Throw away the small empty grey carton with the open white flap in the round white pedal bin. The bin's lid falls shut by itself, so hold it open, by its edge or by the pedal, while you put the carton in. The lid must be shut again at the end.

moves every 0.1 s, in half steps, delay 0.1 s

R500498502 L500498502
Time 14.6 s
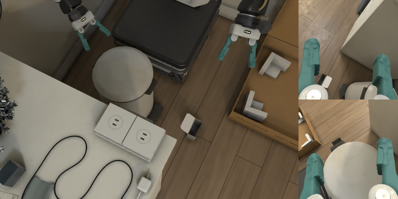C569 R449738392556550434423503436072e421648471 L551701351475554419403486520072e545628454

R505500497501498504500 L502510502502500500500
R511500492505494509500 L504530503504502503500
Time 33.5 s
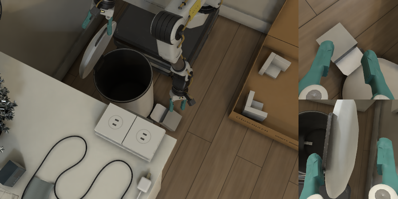C569 R446738404465582454406467512072e467662498 L519842368492589455406478472038e508719392

L492534523514468511500
L492536525514466511500
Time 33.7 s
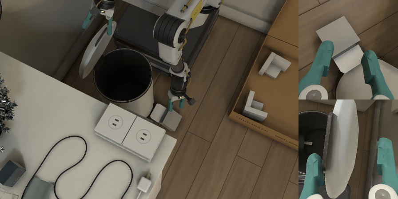C569 R446738404465582454406467512072e467662498 L518846370494591459412476460038e509721391

L488536526516466511500
L486538526516466513500
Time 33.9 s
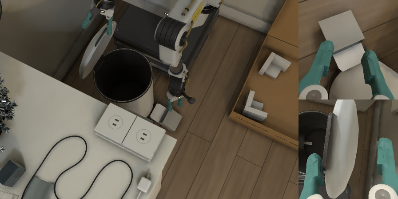C569 R446738404465582454406467512072e467662498 L517850373496593463419475447038e510724390

L486538526514468512500
L483538528513468510500
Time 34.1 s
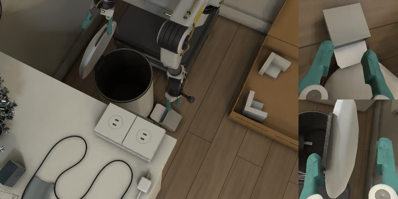C569 R446738404465582454406467512072e467662498 L515855376495595468427475437038e512727389

L479540531514468511500
L481536527513472510500
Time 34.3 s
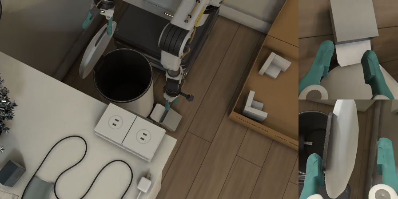C569 R446738404465582454406467512072e467662498 L513859379495596472436476427038e513731388

L487526520511478508500
L492514513505486505500
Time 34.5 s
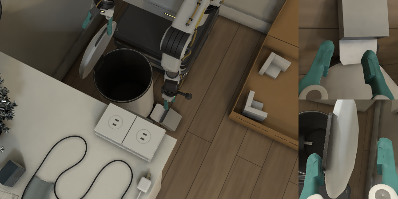C569 R446738404465582454406467512072e467662498 L511862381495597476443477421038e514734388

L497504506502494502500
L498500502
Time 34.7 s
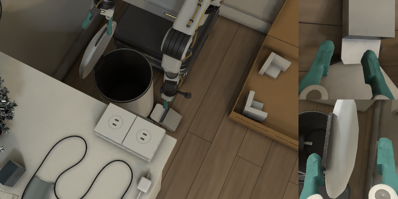C569 R446738404465582454406467512072e467662498 L511863382495597476446477419038e514735388

hold
hold
L500506500500500498500
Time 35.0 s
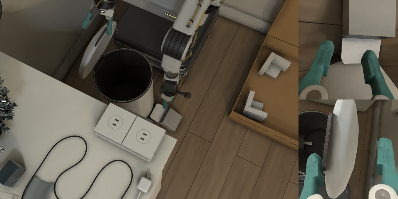C569 R446738404465582454406467512072e467662498 L511863382495597476446477419038e514735388

L500518500499500496500
L500526498499498496500e490528509
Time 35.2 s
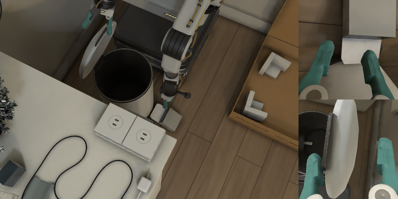C569 R446738404465582454406467512072e467662498 L511864382496597476446478419038e513737389

L500528498499498496500e490532511
L501528496497498493500e486530514
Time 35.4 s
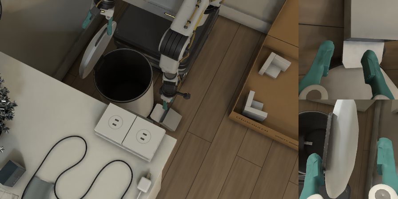C569 R446738404465582454406467512072e467662498 L511868382497597476446478419038e512740389

L503528494e481530517
L503526492499498496500e488528514
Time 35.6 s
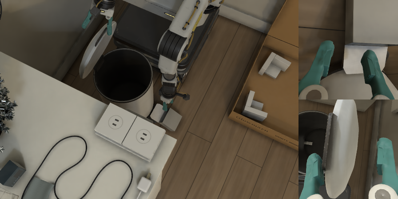C569 R446738404465582454406467512072e467662498 L511871381500597475446479419038e510743391

L503520492499498496500
L505516493
